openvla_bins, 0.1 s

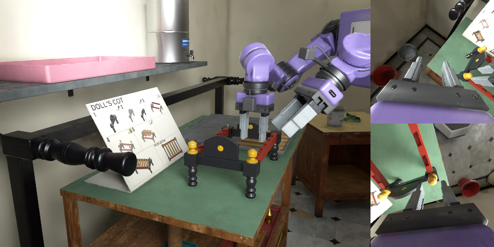R 192 34 901, 1 97 25, 82 14 -56, 44. L 213 5 691, -70 70 14, -5 -25 97, 50. Base. Camera 1204, -1 -97 -25

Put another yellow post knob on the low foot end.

128 128 128 128 128 128 120 128 128 128 128 128 128 136 128 128 128
